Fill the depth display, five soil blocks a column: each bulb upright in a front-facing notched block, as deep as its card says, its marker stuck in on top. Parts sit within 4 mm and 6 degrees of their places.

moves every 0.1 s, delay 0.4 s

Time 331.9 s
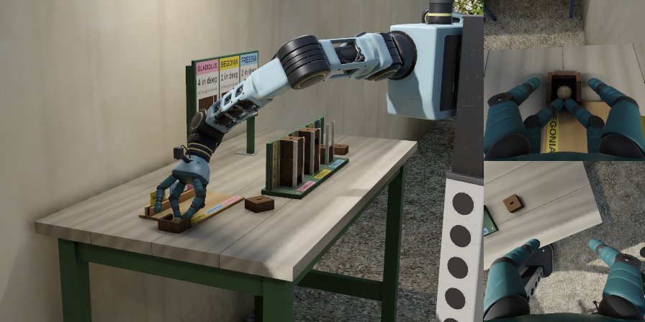C514 R644566799483597518573500568069t519457631i519543631m481592615r481408615e724529764 L464617604471579446412500548069t519542631i519458631m481492632r481508632e532532596

Lm500499501r500497501
Re500500501 L501499500502500500500r500495501e503502497
L502498501505500499500r500494500
L502498502510500495500r500494500
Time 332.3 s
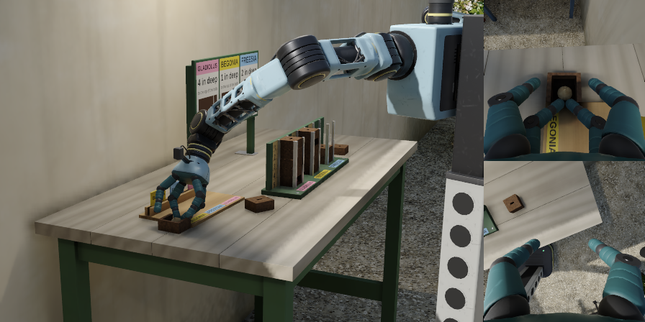C514 R644566799483597519573500568069t519457631i519543631m481592615r481408615e724529764 L464617604471579446412500548069t519542631i519458631m481493630r481510630e532532596

L502499501516500491500r500498499
L501500500522500488500r500502499
L501501499526500486500
L500502499528500486500r500502500
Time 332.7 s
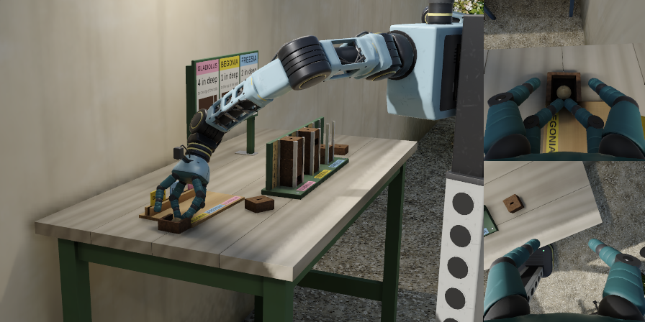C514 R644566799483597518573500568069t519457631i519543631m481592615r481408615e724529764 L464617604471580448412499548069t519542631i519458631m481492631r481506632e533532595

L500503498528500486500
L499503498524500488500r500501500
L499501498518500491500
L499501499511500495500
